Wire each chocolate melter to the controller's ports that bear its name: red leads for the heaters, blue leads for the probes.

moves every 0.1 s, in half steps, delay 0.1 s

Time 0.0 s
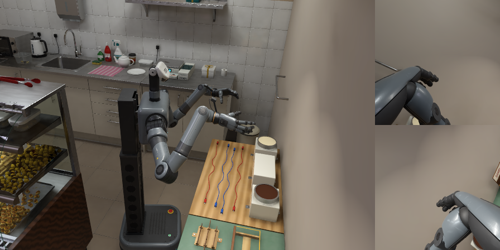C529 R581674585589509544543513411096t517487622i529606624m506607625r482607621e483723535 L582711728531523408412542480096t517513622i529394624m506393625r482393621e478767746

hold
Rm500498500
Rm500481499r501490501
Rm500456486r504458495
Ri500499500m500444464r505436468
Rm500456457r504446448
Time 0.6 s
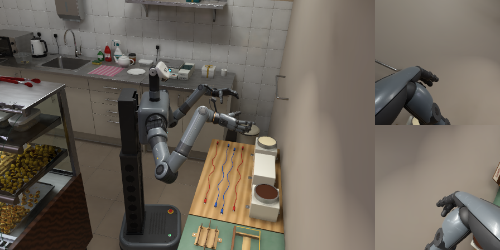C529 R581674585589509544543513411087t517487622i529606624m506576619r484581621e483723535 L582711728532523408412542480096t517513622i529394624m506393625r482393621e478767746

Rm500479467r501474452
hold
Rm500498493r500500492
Ri500499501m500500495r500500497
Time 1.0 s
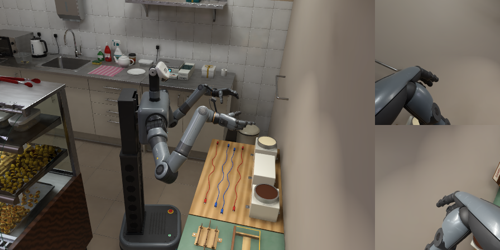C529 R581674585589509544543513411071t517487622i529605624m506544578r487540568e483723535 L582711728532523408412542480096t517513622i529394624m506393625r482393621e478767746

Rt500506502i499489502
Rt500511502i498483500
Rt500512502i499486499
Rt500511500i499490493
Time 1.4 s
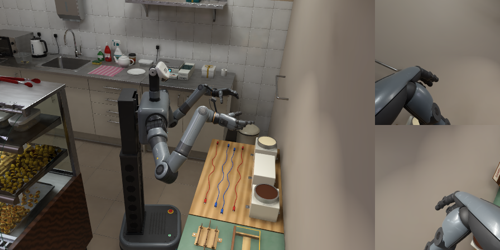C529 R581674585589509544543513411057t517494624i528591625m506544575r487540567e483723535 L582711728532523408412542480096t517513622i529394624m506393625r482393621e478767746

Rt500510495i499490487
Rt500509491i499489486
Rt500511485i499490490
Rt500511487i499490496
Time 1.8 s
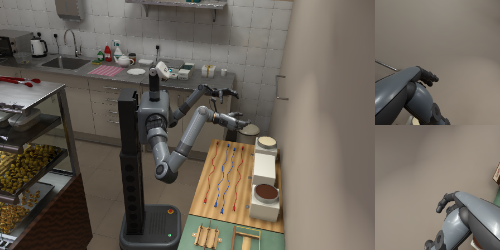C529 R581674585589509544543513411036t517508618i527577611m506544575r487540567e483723535 L582711728532523408412542480096t517513622i529394624m506393625r482393621e478767746

Rt500511492i499493499
Rt500511497i499495500
Rt500505499i500496500
Rt500503499
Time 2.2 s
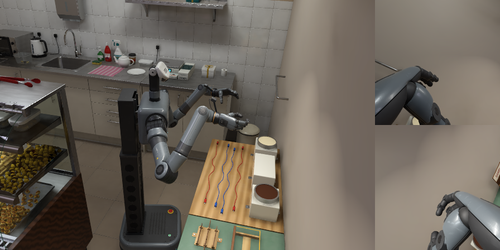C529 R581674585589509544543513411018t517522608i526569609m506544575r487540567e483723535 L582711728532523408412542480096t517513622i529394624m506393625r482393621e478767746

Rt500501500
Rt500502500
Rt500503500
Rt500502499i500497499
Rt500502500i500500501
Rt500502499i500498499
Rt500501500i500501500
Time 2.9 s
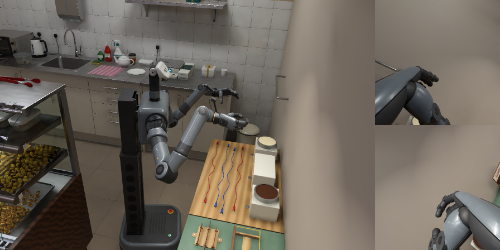C529 R581674585589509544543513411012t517527607i526566609m506544575r487540567e483723535 L582711728532523408412542480096t517513622i529394624m506393625r482393621e478767746

Ri500501500
hold
R500494500 L500494500
R500480500e500480500 L500480500e500482500
R500464500e500464500 L500464500e500464500
R498456500e500456500 L498456500e500456500
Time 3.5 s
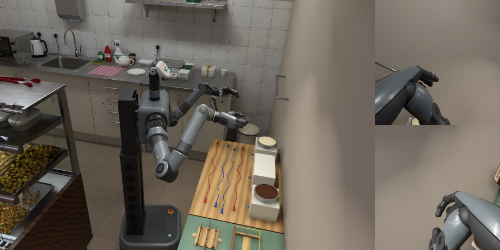C529 R582671585589509544543513411012t517527607i526566609m506544575r487540567e484721535 L582707728532523408411542480096t517513622i529394624m506393625r482393621e479765746

R498458500e500458500 L498458500e500458500
R500466500e498464500 L500466500e496462498
R500482500e498480502 L500482500e496476498
R500496500 L500496500
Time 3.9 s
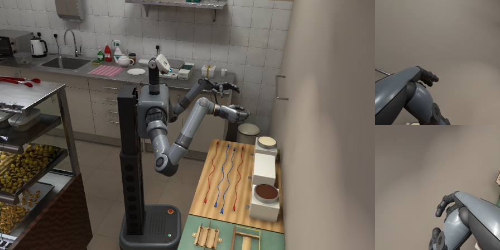C529 R581662585589509544543513411012t517526607i526566609m506544575r487540567e484711535 L582699728532523408412542480096t517513622i529394623m506393625r482393621e478756746

hold
hold
hold
hold
B501500504
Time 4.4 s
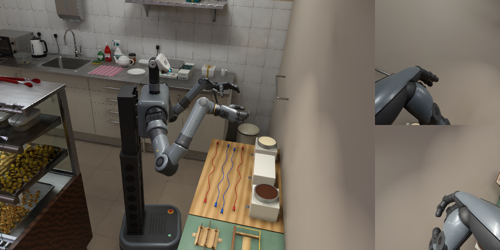C529 R581662585589509544543513411012t517526607i526566609m506544575r487540567e484711535 L582699728532523408411542480096t517513622i529394623m506393625r482393621e478755746

B502500513
B503500526
R504500504 L502502504 B505500539
L499502506 B507500550
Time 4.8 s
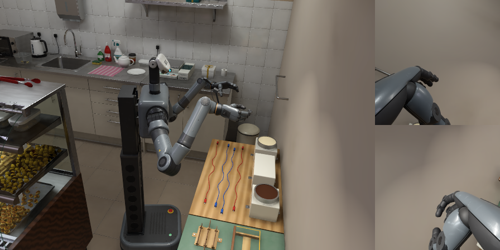C529 R584662589588509547546513412012t517527607i526566609m506544575r487540567e489711536 L580699732535523409412542477096t517513622i529394623m506393625r482393621e476755747

R501500506 B508500558
L500500502 B509501565
B510501571
L498498502 B510501575
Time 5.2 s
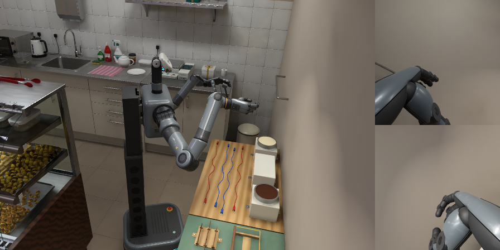C529 R598662615578509562560513421012t517527607i526566609m506544575r487540567e512711546 L569699755550523416417542463096t517513622i529394623m506393625r482393621e464755751

B510501576
B511501576
R500498502 B511501575
B510501572
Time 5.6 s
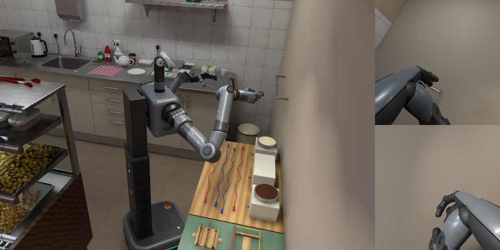C529 R609662657560509580579513439012t517527607i526566609m506544575r487540567e547711570 L545699784570523432430542442096t517513622i529394623m506393625r482393621e442755753

B509501566
R496500498 B508501559
L500500498 B507501549
R498498496 B506500539
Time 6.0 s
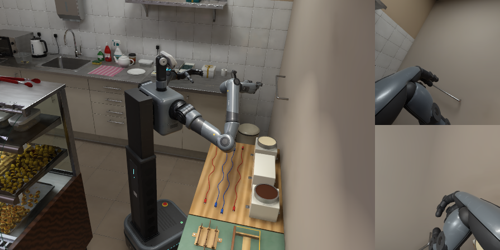C529 R610663689543509590589513456012t517526607i526566609m506544575r487540567e565711591 L522699802582523447443542430096t517513622i529394623m506393625r482393621e428755751

B504500528
R502500496 B502500516
R501500494 L502498496
hold
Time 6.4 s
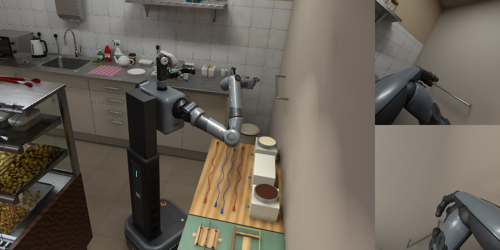C529 R609662701536509593592513463012t517526607i526566609m506544575r487540567e570711598 L513699807585523453448542426096t517513622i529394623m506393625r482393621e424755750

hold
hold
hold
hold
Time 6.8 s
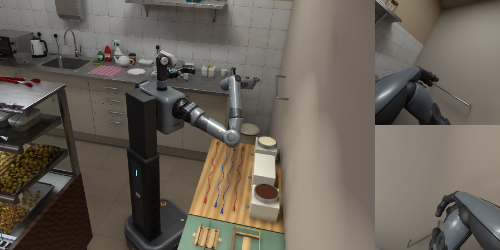C529 R609662700536509593592513463012t517526607i526566609m506544575r487540567e570711597 L513699806585523453448542426096t517513622i529394623m506393625r482393621e425755750

hold
hold
hold
R500502504
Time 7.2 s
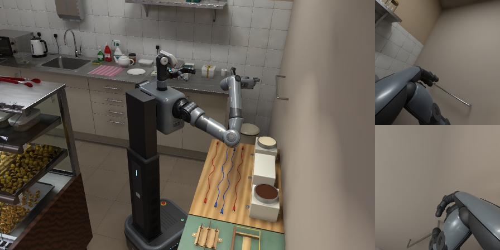C529 R609662700537509593592513463012t517526607i526566609m506544575r487540567e570711597 L513699806585523453448542426096t517513622i529394623m506393625r482393621e425755750

R497506512500498502500
R494512520498494504500
R492520527496492504500
R489526535495492506500
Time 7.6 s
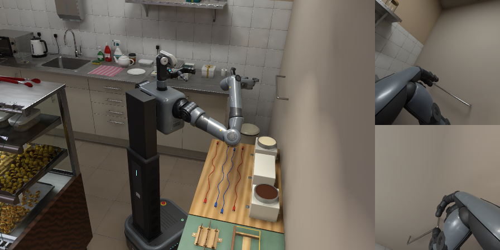C529 R608665703534511593593514465012t517526607i526566609m506544575r487540567e570710598 L513699806585523453448542426096t517513622i529394623m506393625r482393621e425755750

R484532545495490508500
R482540551493486509500
R477546556491486509500
R475552558491486511500e516490523
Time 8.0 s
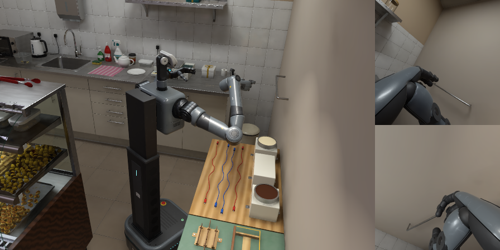C529 R603674715524518595594519473012t517526607i526566609m506544575r487540567e574709603 L513699806585523453448542426096t517513622i529394623m506393625r482393621e425755750

R471560560489484513500e516486523
R467566561487484513500e516484523
R463572559487484513500e516482525
R461578555485484515500e516482523
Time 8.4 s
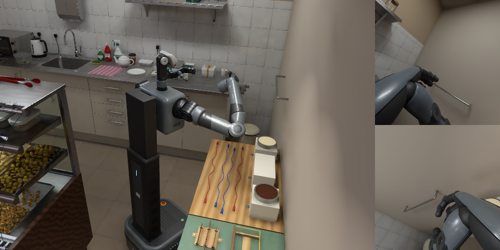C529 R595689729510528595595526482012t517526607i526566609m506544575r487540567e578705609 L513699806585523453448542426096t517513622i529394623m506393625r482393621e424755750

R461584551483484515500e514482525
R460590545481486514500e514478527
R461598535479488514500e514474525
R464598525479490514500e512474525
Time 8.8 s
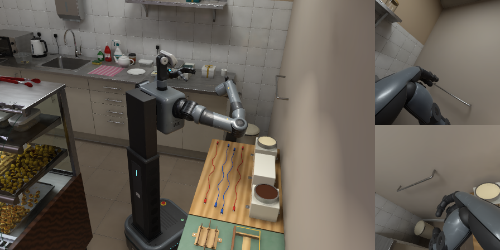C529 R586710739496542591593534488012t517526607i526566609m506544575r487540567e581701614 L513699806585523453448542426096t517513622i529394623m506393625r482393621e424755750

R466600517477492512500e512474525
R471602506475494512500e512470519
R478604494475496512500e508470521
R485600485475498510500e506472519
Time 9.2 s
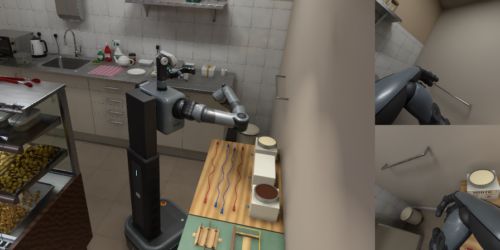C529 R579733740488557582590541485012t517526607i526566609m506544575r487540567e583695620 L513699806585523453448542426096t517513622i529394623m506393625r482393621e425755750

R490598475475500510500e507470515
R497592466475502510500e505468514
R504586458475504508500e505468514
R508582453477508506500e503470512 Le500498502
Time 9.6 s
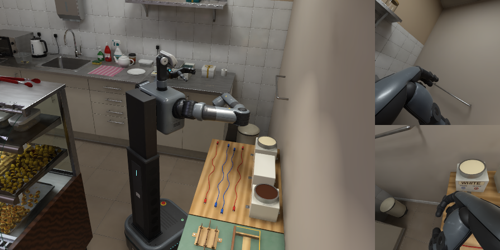C529 R578751734485568572587543478012t517526607i526566609m506544575r487540567e584690622 L513699806585523453448542426096t517513622i529394623m506393625r482393621e425755750

R511574449477508506500e501472508
R515568443478508504500e501474510
R517558443482510502500e499476506 Le502500500
R519552443484510503500e498482504
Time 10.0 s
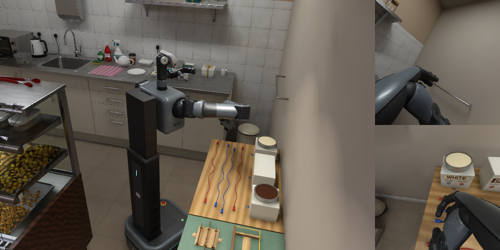C529 R580768722486578561584542465012t517526607i526566609m506544575r487540567e584684624 L513699806585523453448542426096t517513622i529394623m506393625r482393621e424755750

R519544445484510503500e498482502
R520536450484510501500e500480504
R518530453486508501500e500482504
R514526459490506501500e500484502
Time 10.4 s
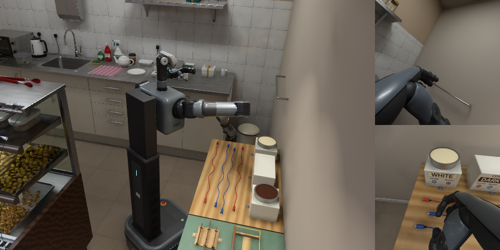C529 R585777710490585552581538455012t517526607i526566609m506544575r487540567e584679625 L513699806585523453448542426096t517513622i529394623m506393625r482393621e425755750

R513518465492506501500e498488500
R510514473494506499500e498494500
R506510480494504499500e500494502
R503504490
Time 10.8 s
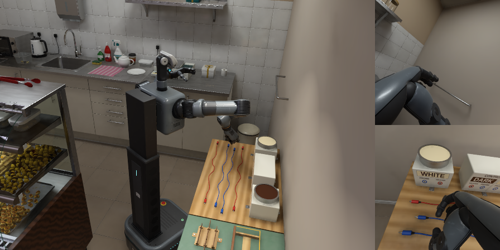C529 R588782702491588548578535449012t517526607i526566609m506544575r487540567e584677625 L513699806585523453448542426096t517513622i529394623m506393625r482393621e425755750

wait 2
R500500500
hold
R502502500
R514508503496500496500
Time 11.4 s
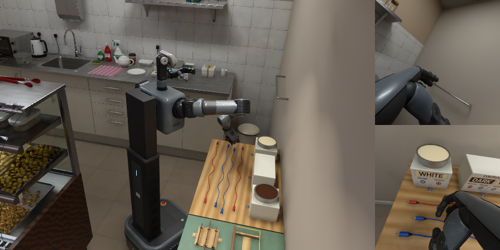C529 R588782702491588547578535448012t517526607i526566609m506544575r487540567e584676625 L513699806585523453448542426096t517513622i529394623m506393625r482393621e425755750

R527514508491500493500
R543524512485500489500
R557536517481498484500
R567550520479498484500
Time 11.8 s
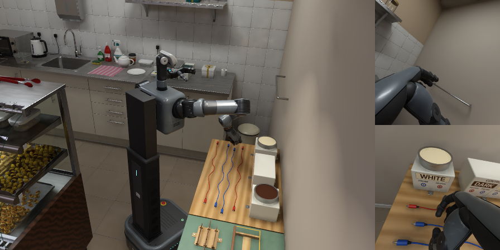C529 R594785703496591541580528447012t517526607i526566609m506544575r487540567e585679630 L513699806585523453448542426096t517513622i529394623m506393625r482393621e425755750

R569558520477500484500
R559556515481500486500
R545548512487498489500
R530534507493498491500
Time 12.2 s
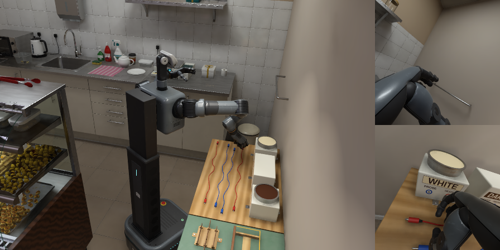C529 R609799707507597525583509445012t517526607i526566609m506544575r487540567e585690647 L513699807585523453448542426096t517513622i529394623m506393625r482393621e425755750

R520522506497500494500
R510512503
hold
R500500500500500500500
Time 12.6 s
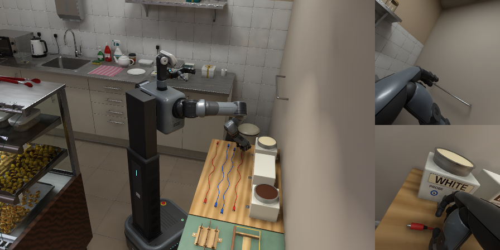C529 R613803708510597523583504445012t517526607i526566609m506544575r487540567e585692650 L513699806585523453448542426096t517513622i529394623m506393625r482393621e425755750

hold
R500502500
R501512508
R505524514500498500500
R505530514
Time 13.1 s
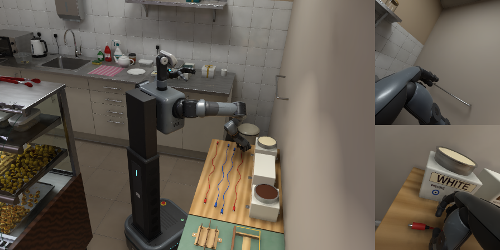C529 R614806709510597523584504445012t517526607i526566609m506544575r487540567e584695652 L513699806585523453448542426096t517513622i529394623m506393625r482393621e425755750

R503532510
R501524506
R500518502
R500512500500498500500t500499501
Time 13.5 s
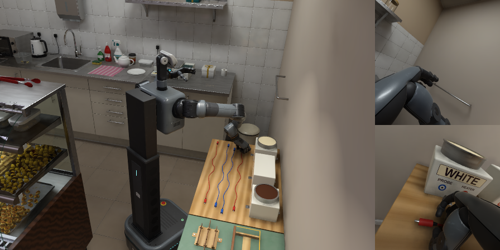C529 R614811711510597523584504445012t517527606i526566608m506544575r487540567e583699655 L513699806585523453448542426096t517513622i529394623m506393625r482393621e425755750

hold
Ri500501501
hold
R500510500t499499502i500501502
R500502502
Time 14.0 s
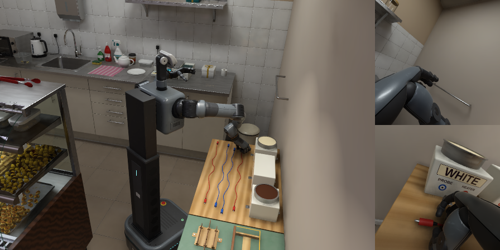C529 R614811711510597523584504446012t518527606i526566608m506544575r487540567e583699654 L513699806585523453448542426096t517513622i529394623m506393625r482393621e425755750

R498494502t499498502
R498494502t499498502
Rt500502501i500497500
Rt500505499i499494499
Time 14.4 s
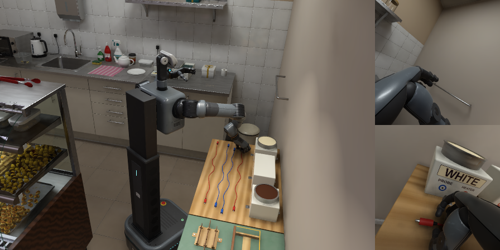C529 R614810711509597522584504446014t517525608i526567610m506544575r487540567e584698654 L514699806585523453448542426096t517513622i529394623m506393625r482393621e425755750

R500500500t500506499
R502504500t500504499i499495499
R500508500
R500506502i500498500
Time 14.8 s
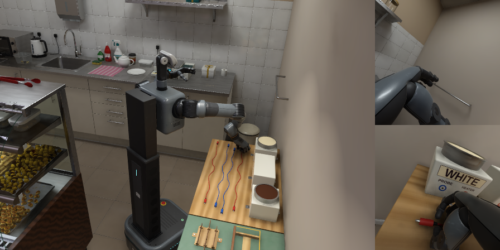C529 R614810711509597523584504446005t517531608i525561609m506544575r487540567e583698654 L513699806585523453448542426096t517513622i529394623m506393625r482393621e425755750

R502506504t500501500
R501504506
R501504506t501498501
R501504506t501500500i500497499m500500499r500500499
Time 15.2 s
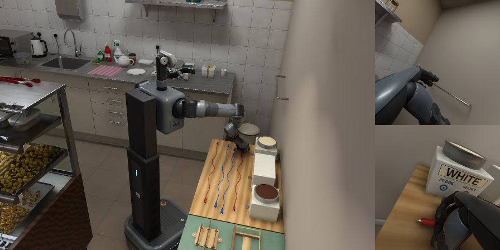C529 R614810712510597523584504446002t517533607i525559609m506544575r487540567e583699655 L513699806585523453448542426096t517513622i529394623m506393625r482393621e425755750

Rt501503499i500495498m500500497r500500497
Rt501504499i500495498
Rt501504499i500495498m500500497r500500497
Rt500504500i500496499m500500497r500500497
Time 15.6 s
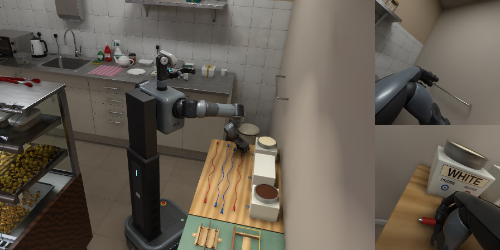C529 R614811713509597523584504446000t518534606i525555607m506544572r487540564e583699656 L513699806585523453448542426096t517513622i529394623m506393625r482393621e425755750

Rm500500497r500500497
Ri500496499m500500497r500500497
Rt501504499i500496498m500500497r500500497
Ri500495498m500500497
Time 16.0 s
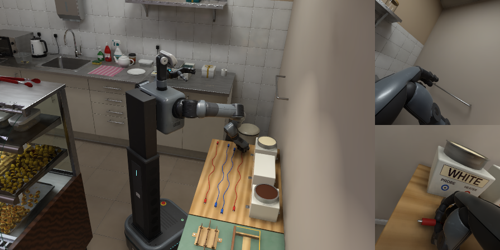C529 R614811713509597523584504446000t518536606i525554608m506544569r487540561e583699656 L513699806585523453448542426096t517513622i529394623m506393625r482393621e425755750

Rt501505499m500500497r500501498
R500502498m500500497r500501498
R500494496
R499484494500504500500
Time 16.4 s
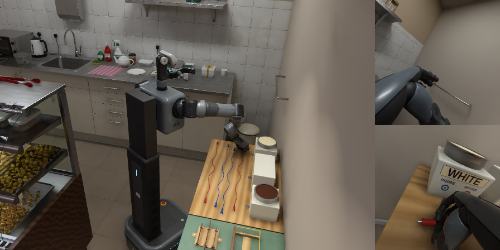C529 R614810713509597523584504446000t518536606i525553608m506544565r487541558e583699655 L513699806585523453448542426096t517513622i529394623m506393625r482393621e425755750

R495470490504512502500m500501499r500501499
R488464481506520505500t500502500i500497499
R485464469507530507500m500500501r500501501
R481470462509538507500m500500502r500500502
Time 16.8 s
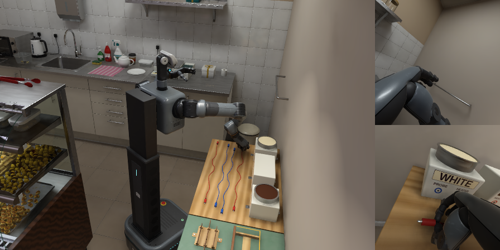C529 R613805710510597524579507439000t517536607i525553608m506545564r487542557e584695652 L513699806585523453448542426096t517513622i529394623m506393625r482393621e425755750

R480478458509542509500t501504498i500496498e505484470
R478484456509544509500e505484470 Le500502502
R478486456511546509500t501505498i500495498m500500499r500500499
R478488456511546509500i500496498
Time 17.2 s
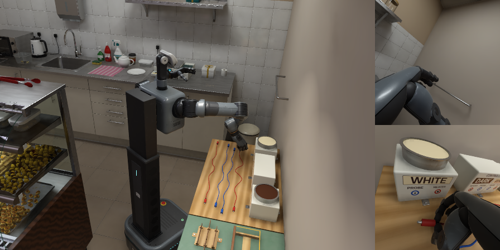C529 R608799700513595528552517417000t517536607i524553609m506545566r487542559e586691643 L513699806585523453448542426096t517513622i529394623m506393625r482393621e425755750

R478488454511546509500i500495497
R478492454511546509500i500496498m500500499r500501499
R476494452509544511500t501504499
R476496452509544511500t501503499i500497499m500500501r500500501
